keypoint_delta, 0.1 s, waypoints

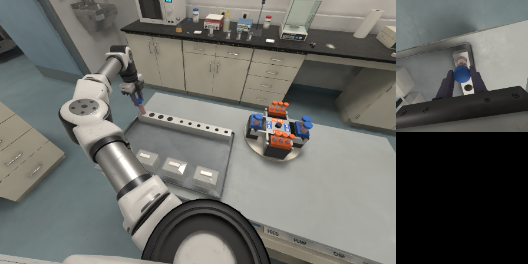R -294 482 603, 0 100 1, 29 -1 96, 33. Base. Head 6 50. Camera 610, 0 77 64, 100 0 0

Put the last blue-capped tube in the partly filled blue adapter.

R499460500512500532492500468 B500500500 E499499
